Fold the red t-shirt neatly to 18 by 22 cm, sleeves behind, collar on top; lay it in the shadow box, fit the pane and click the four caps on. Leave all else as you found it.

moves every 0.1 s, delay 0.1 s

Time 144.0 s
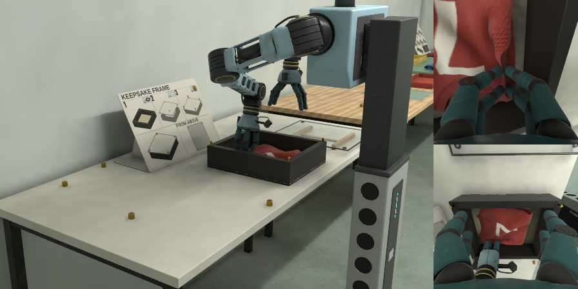C517 R567611740495600493582500443112t519434631i519566631m481566631r481434631e633543786 L526648705484596477441472425000t519505632i519489632m481491632r481507633e507562654

L500509497
L498508495
L497508494
L497506494
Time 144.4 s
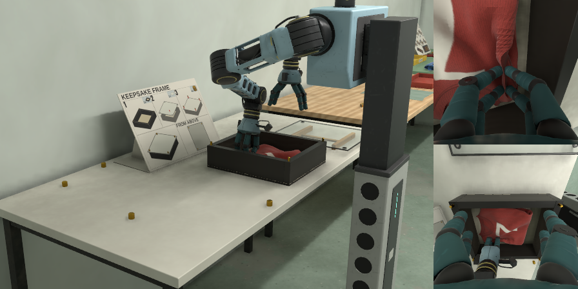C517 R568611740495600493582500443112t519434631i519566631m481566631r481434631e633544786 L525651704483596476441471425000t519505632i519489632m481491632r481507633e508563655

hold
hold
hold
hold
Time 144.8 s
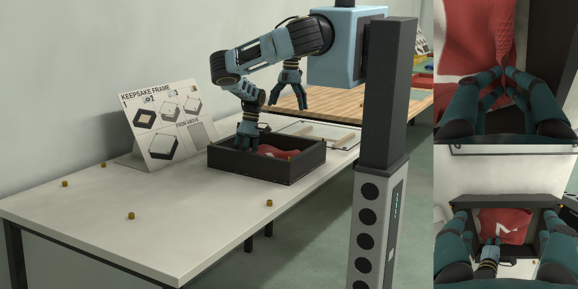C517 R568611740495600493582500443112t519434631i519566631m481566631r481434631e633544786 L525652703483596476440471425000t519505632i519489632m481491632r481507633e507563654

Lt500470479i500544466m500541466r500459465
Lt500486490i500526484m500524484r500477483
Lt500507497i500501496m500499496r500502496
Lt500514499i500491499m500489499r500512499
Lt500515500i500489500m500487500r500514500
Lt500511501m500488501r500514500
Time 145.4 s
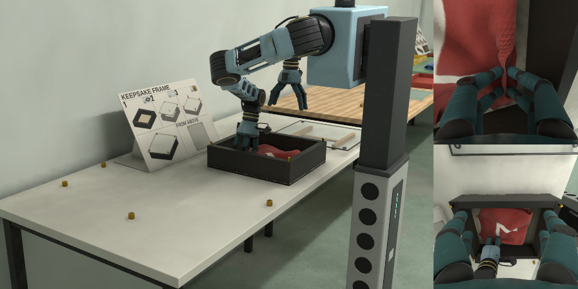C517 R567611740495600493582500443112t519434631i519566631m481566631r481434631e633544786 L525652703483596476441471425007t519511630i519489630m481489630r481510630e507563654

Lt500503500i500496500m500495500r500505500
Lt500499500i500499500m500499500
Lm500501500r500498500
Li500502500m500502500
Lt500494498i500511497m500511497r500489497
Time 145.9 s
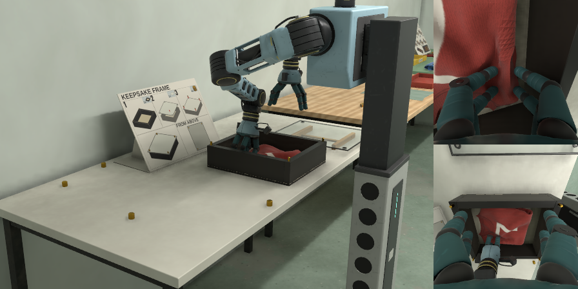C517 R567611740495600493582500443112t519434631i519566631m481566631r481434631e633544786 L525652703483596476441471425023t519520631i519481631m481480631r481520631e507563654

Lt500488496i500519493m500519493r500482493
L500495499i500516494m500516494r500484494
L501487500t500495499i500507498m500507498r500493498
L501479501501500499500t500500501i500501501m500501501r500499501
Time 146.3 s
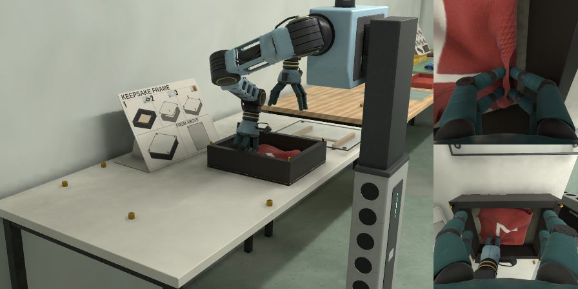C517 R567611740495600493582500443112t519434631i519566631m481566631r481434631e633544786 L525651703483596476441471425002t519511628i519493627m481492627r481509627e507563654

L502475502502500499500t500501501i500499501m500499501r500501501
L502474503503500498500t500501501i500498501m500498501r500501501
L503474505505499497500t500501501i500497501m500498501r500502501
L503474506507498495500t500501501m500498501r500502501
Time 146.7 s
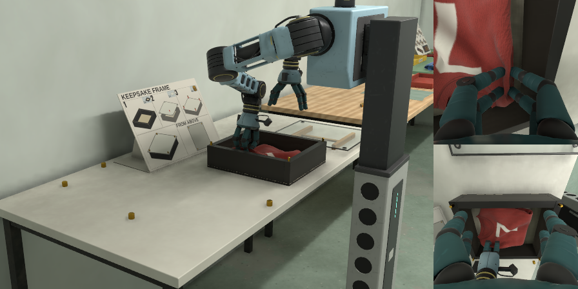C517 R567611740495600493582500443112t519434631i519566631m481566631r481434631e633544786 L526643705485597479440474424006t519513630i519491629m481490629r481511629e505559652

L503474507508498495500t500501501i500497501m500498501r500502501
L503474508509498494500i500498501m500498501r500502501e490487489
L503474509508498494500r500502501
L503475508508498494500i500499501
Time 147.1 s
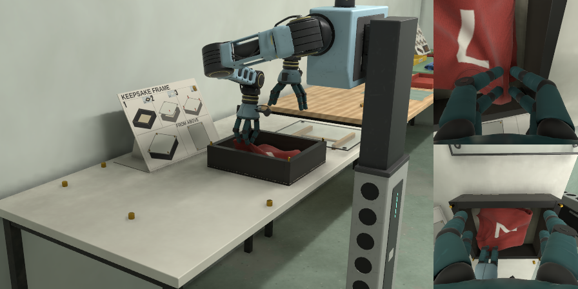C517 R567611740495600493582500443112t519434631i519566631m481566631r481434631e633544786 L527635707491599487441485421009t519514631i519489630m481488630r481513630e501555648

L504475509508498494500t500506500i500492501m500493501r500507501
L504475509508497495500i500492501
L504475509508497495500
L504479507507498495500
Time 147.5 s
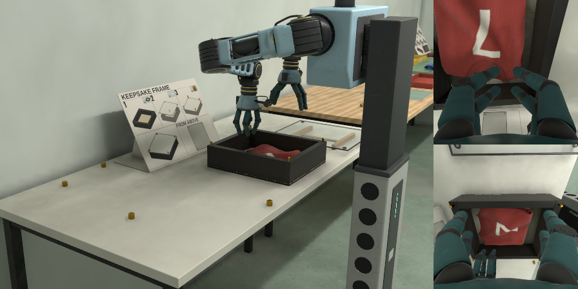C517 R567611740495600493582500443112t519434631i519566631m481566631r481434631e633544786 L528627711497600496442495418022t519519631i519482631m481482631r481519631e499553645

L502486505
Lm500499500
hold
L501499499
